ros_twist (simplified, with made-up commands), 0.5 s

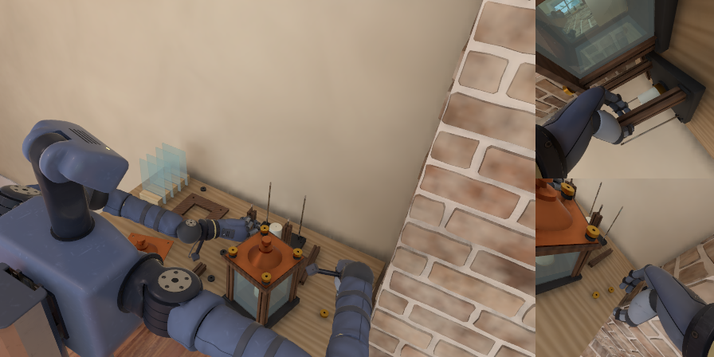R 475 -444 1043, 6 2 -100, 94 33 6, 38, tips 15 20 124, 24 73 126, 6 73 126, -10 40 66, -21 39 59. L 606 -78 990, 97 3 -22, -2 100 3, 18, tips 15 -30 124, 23 -63 125, 5 -63 125, -10 -42 56, -21 -38 54. Base. Camera -320 -606 1994, 71 36 -61, 50 -86 7

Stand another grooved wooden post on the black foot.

right_twist: {linear: {x: 0.000, y: 0.000, z: 0.000}, angular: {x: 0.00, y: 0.00, z: 0.00}}
right_gripper: {position: 0.038}
right_thumb: {thumb_x: 0.000, thumb_y: 0.000, thumb_z: 0.000}
right_index: {index_x: 0.000, index_y: 0.000, index_z: 0.000}
right_middle: {middle_x: 0.000, middle_y: 0.000, middle_z: 0.000}
right_ring: {ring_x: 0.000, ring_y: 0.000, ring_z: 0.000}
right_little: {little_x: 0.000, little_y: 0.000, little_z: 0.000}
left_twist: {linear: {x: 0.000, y: 0.000, z: -0.002}, angular: {x: 0.00, y: 0.00, z: 0.00}}
left_gripper: {position: 0.020}
left_thumb: {thumb_x: -0.007, thumb_y: 0.065, thumb_z: 0.025}
left_index: {index_x: 0.003, index_y: -0.035, index_z: 0.011}
left_middle: {middle_x: 0.000, middle_y: -0.034, middle_z: 0.013}
left_ring: {ring_x: 0.000, ring_y: 0.000, ring_z: 0.000}
left_little: {little_x: 0.000, little_y: 0.000, little_z: 0.000}
cmd_vel: {linear: {x: 0.000, y: 0.000}, angular: {z: 0.000}}
